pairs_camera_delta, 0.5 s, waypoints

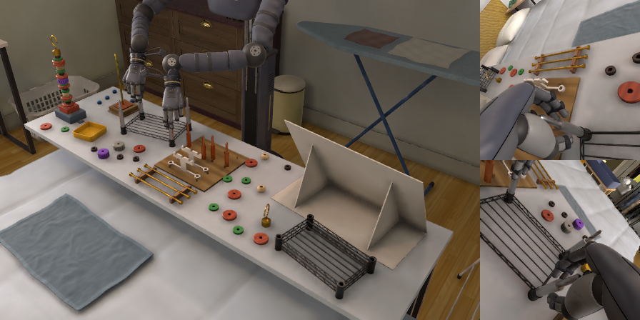R -416 -259 1934, 0 83 56, -17 56 -81, 22, tips 15 29 124, 24 65 125, 7 66 125, -10 40 66, -22 39 60. L -264 -138 1759, 0 83 56, -4 -56 82, 22, tips 15 -28 124, 24 -65 125, 6 -65 125, -10 -40 66, -21 -39 60. Base. Camera 982, 0 -82 -57

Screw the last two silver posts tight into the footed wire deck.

R: position x=+1 y=+1 z=-1 rotation rx=+0.0 ry=+2.4 rz=+1.6 grip=-9 thumb thumb_x=+0 thumb_y=+4 thumb_z=+0 index index_x=+0 index_y=-5 index_z=+0 middle middle_x=+0 middle_y=-4 middle_z=+0 ring ring_x=+0 ring_y=+0 ring_z=+0 little little_x=+0 little_y=+0 little_z=+0 | L: position x=+0 y=+0 z=+0 rotation rx=+0.0 ry=+2.0 rz=+1.4 grip=-10 thumb thumb_x=+0 thumb_y=-5 thumb_z=+0 index index_x=+0 index_y=+5 index_z=+0 middle middle_x=+0 middle_y=+4 middle_z=+0 ring ring_x=+0 ring_y=+0 ring_z=+0 little little_x=+1 little_y=+0 little_z=+0 | base forward=+0 left=+0 turn_left=+0.0
